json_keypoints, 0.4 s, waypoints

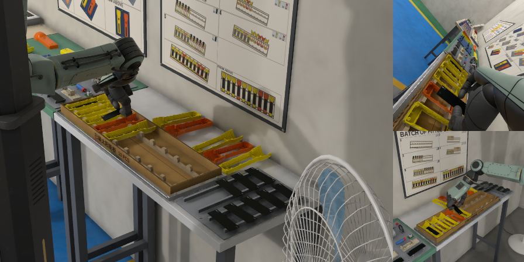R 439 -31 64, 23 -14 -96, 62 79 4, 10, tips 23 35 129, 24 76 131, 8 53 80, -13 50 71. Base. Camera -1048 -807 870, 83 31 -46, 36 -93 2
{"arm": {"points": [411.5, -14.8, 179.1, 430.0, -43.0, 63.0, 448.6, -19.4, 64.1], "thumb": [22.6, 35.2, 128.7], "index": [23.8, 75.6, 130.8], "middle": [8.1, 53.2, 79.7], "ring": [-13.3, 49.8, 71.2]}, "base": [0.0, 0.0, 0.000]}

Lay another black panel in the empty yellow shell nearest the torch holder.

{"arm": {"points": [456.5, 69.2, 176.4, 486.4, 44.8, 62.3, 496.9, 61.8, 63.2], "thumb": [22.8, 37.4, 127.6], "index": [24.5, 71.6, 128.8], "middle": [8.1, 53.2, 79.8], "ring": [-13.4, 49.8, 71.3]}, "base": [-0.1, 0.0, 0.000]}
